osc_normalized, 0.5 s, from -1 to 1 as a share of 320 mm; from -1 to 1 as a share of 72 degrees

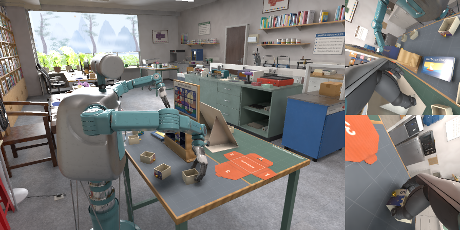R 503 -222 27, -42 -9 -90, 20 -98 0, 49, tips 15 14 124, 21 78 125, 4 78 125. L 448 423 213, 35 1 -94, -1 100 0, 68, tips 15 -5 124, 21 -88 125, 4 -88 125. Base. Camera 278 -1113 628, 13 94 -30, 99 -14 -3

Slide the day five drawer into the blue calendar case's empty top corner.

[-0.003, -0.012, 0.166, 0.000, -0.001, 0.125, 0.31, 0.000, 0.003, 0.000, 0.000, -0.009, -0.001, 0.000, -0.008, 0.001, 0.000, 0.000, 0.000, 0.000, 0.000, 0.000, -0.44, 0.000, 0.000, 0.000, 0.000, 0.000, 0.000, 0.000, 0.000, 0.000, 0.000, 0.000, 0.000]
